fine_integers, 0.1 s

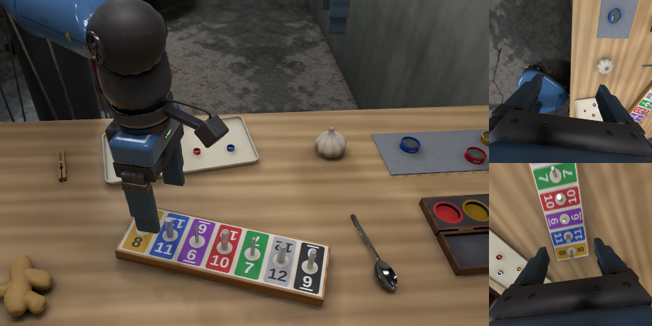R 520 -343 98, 10 -2 -99, 30 -95 5, 78. L 558 90 197, 8 -2 -100, 48 -87 6, 94. Camera 805 -637 546, -35 63 -69, 85 52 4
52041,-34330,9838,30642,4700,1530,7846,55808,9042,19670,29997,7743,1123,9400

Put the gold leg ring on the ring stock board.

51928,-34155,9904,29230,9796,1350,5046,55815,9046,19682,29993,7741,1128,9400
